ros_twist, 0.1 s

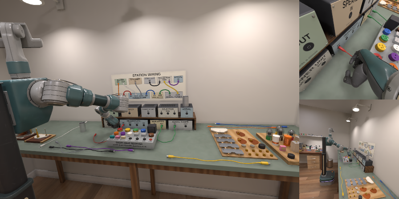R 613 -118 52, 33 32 -89, 21 -94 -25, 12, tips 17 28 106, 17 66 108, 7 43 74, -10 40 66, -22 39 59. Base. Camera -454 -697 529, 95 21 -21, 21 -98 -6

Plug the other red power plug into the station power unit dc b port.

twist: {linear: {x: -0.154, y: 0.156, z: 0.007}, angular: {x: -0.31, y: -0.18, z: 0.33}}
gripper: {position: 0.012}
thumb: {thumb_x: 0.000, thumb_y: 0.000, thumb_z: 0.000}
index: {index_x: 0.000, index_y: 0.000, index_z: 0.000}
middle: {middle_x: 0.000, middle_y: 0.000, middle_z: 0.000}
ring: {ring_x: 0.000, ring_y: 0.000, ring_z: 0.000}
little: {little_x: 0.000, little_y: 0.000, little_z: 0.000}
cmd_vel: {linear: {x: 0.000, y: 0.000}, angular: {z: 0.00}}
